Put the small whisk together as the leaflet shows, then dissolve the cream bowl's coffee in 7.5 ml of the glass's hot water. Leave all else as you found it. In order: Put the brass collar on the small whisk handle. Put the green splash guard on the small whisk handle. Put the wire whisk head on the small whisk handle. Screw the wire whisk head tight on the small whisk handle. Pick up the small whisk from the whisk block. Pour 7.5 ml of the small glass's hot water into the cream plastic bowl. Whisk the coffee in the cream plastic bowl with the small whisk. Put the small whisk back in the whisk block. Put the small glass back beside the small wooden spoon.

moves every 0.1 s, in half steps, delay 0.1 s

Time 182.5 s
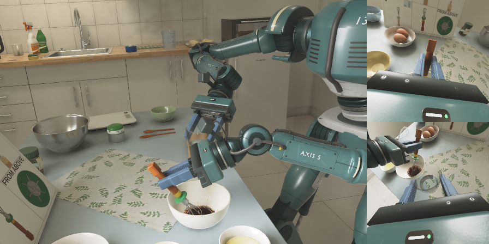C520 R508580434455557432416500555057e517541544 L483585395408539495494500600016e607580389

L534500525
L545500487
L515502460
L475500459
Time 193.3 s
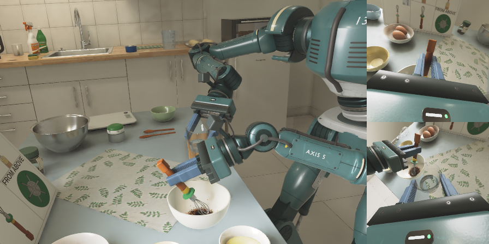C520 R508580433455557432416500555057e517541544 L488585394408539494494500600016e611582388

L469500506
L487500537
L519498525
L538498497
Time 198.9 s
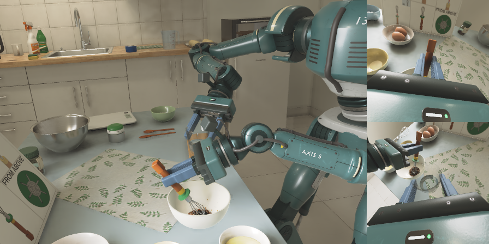C520 R508580434455557432416500555057e517541544 L486585396408539494494500600016e609581389

L524500500
L501500513
L471500521
L469498496
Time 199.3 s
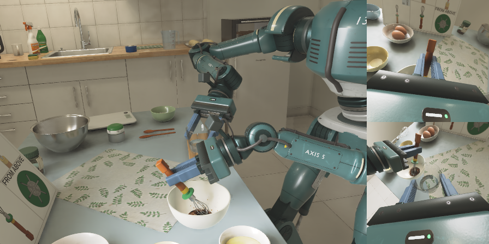C520 R508580434455557432416500555057e517541544 L486585398408539494494500600016e609582391

L486498464
L518500474
L538500501
L515500527
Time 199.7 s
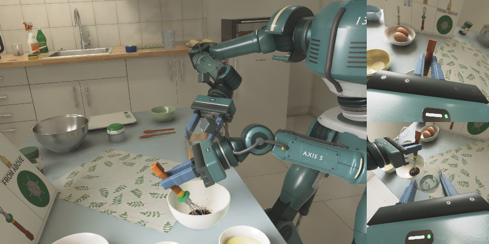C520 R508580434455557432416500555057e517541544 L489585394408539495494500600016e611582388

L481498531
L469500503
L480500469
L512500472
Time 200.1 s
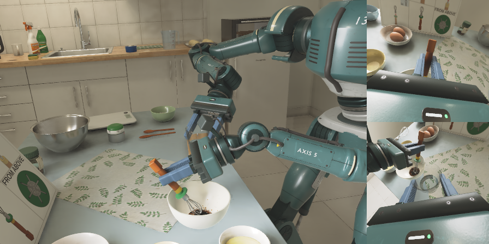C520 R508580434455557432416500555057e517541544 L484585395408539494494500600016e607580389

L538498494
L521498522
L488500535
L470502509
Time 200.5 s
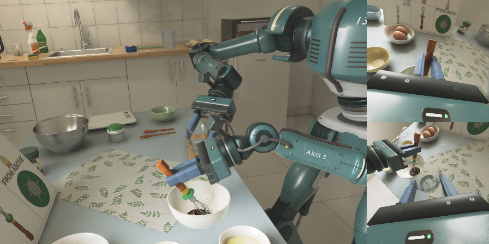C520 R508580434455557432416500555057e517541544 L487585398408539494494500600016e610583391

L472500474
L506498470
L538498487
L526500518
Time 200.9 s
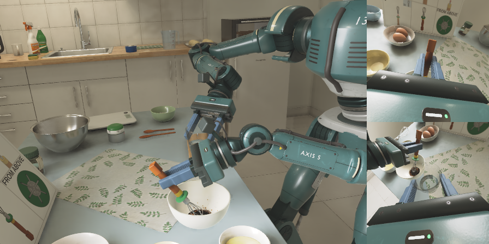C520 R508580434455557431416500555057e517541544 L488585394408539494494500600016e611582388

L494500537
L470500516
L467500480
L501500470
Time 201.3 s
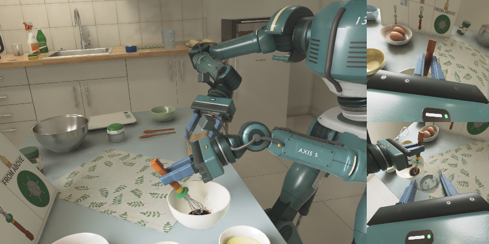C520 R508580434455557432416500555057e517541544 L484585396408539494494500600016e607581390

L535500480
L528498512e523512494
L503498538
L477500520
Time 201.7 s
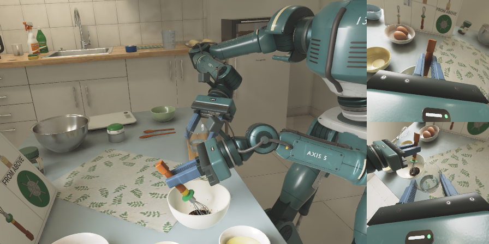C520 R508580434455557432416500555057e517541544 L488585397408539494494500600016e610582390

L466502486
L493500471
L527498475
L531498504
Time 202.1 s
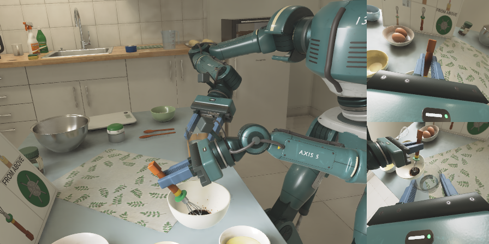C520 R508580434455557431416500555057e517541544 L487585393408539494494500600016e610581387

L511500537
L480500525
L462500496
L487500472
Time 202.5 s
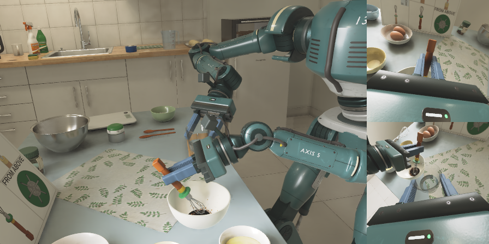C520 R508580434455557432416500555057e517541544 L484585397408539494494500600016e607581390

L523500470
L532498500
L519498532
L485500529
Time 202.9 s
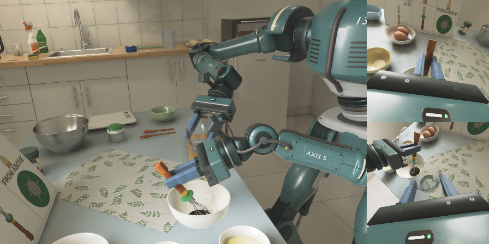C520 R508580434455557432416500555057e517541544 L489585397408539494494500600016e611583389

L460500502
L481500475
L516500465
L533498494
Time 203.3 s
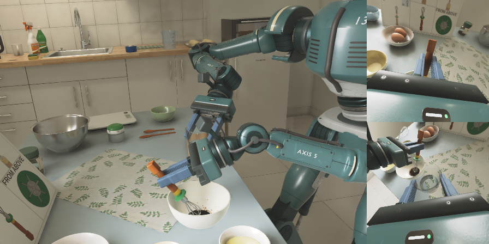C520 R508580434455557432416500555057e517541544 L486585393408539494494500600016e609581388

L528498526
L503500521
L481502499
L484500492
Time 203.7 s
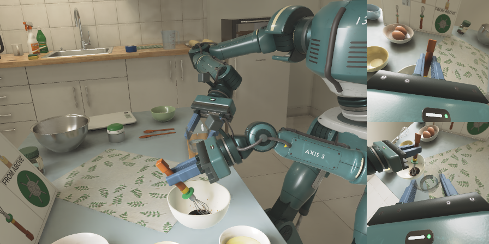C520 R508580434455557432416500555057e517541544 L487585396408539494494500600016e610582390

hold
L500498500
hold
hold
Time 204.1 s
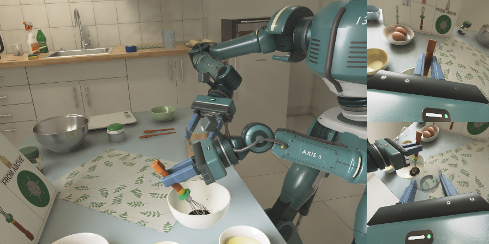C520 R508580434455557432416500555057e517541544 L486585396408539494494500600016e609582389

hold
hold
L493500514
L490500522
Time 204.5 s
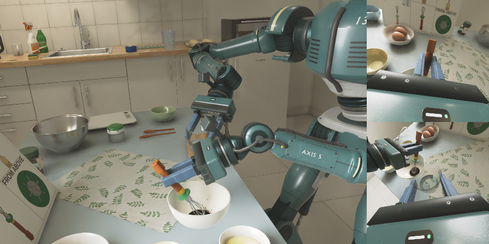C520 R508580434455557432416500555057e517541544 L486585397408539494494500600016e609582390

L513500506
L533500484
L510500468
L473500472
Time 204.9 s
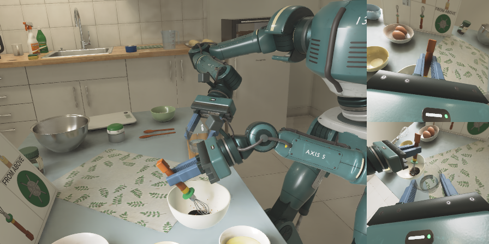C520 R508580433455557432416500555057e517541544 L488585394408539494494500600016e611582389

L469500506e473484504
L487498537
L519498525
L538500497
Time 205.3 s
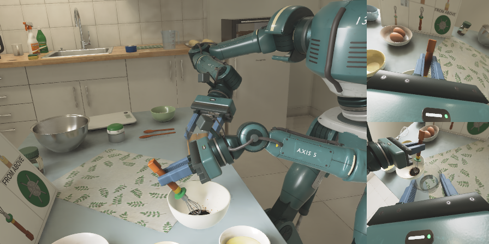C520 R508580434455557432416500555057e517541544 L486585398408539494494500600016e609582390

L516502472
L478500468
L470500499
L480498533
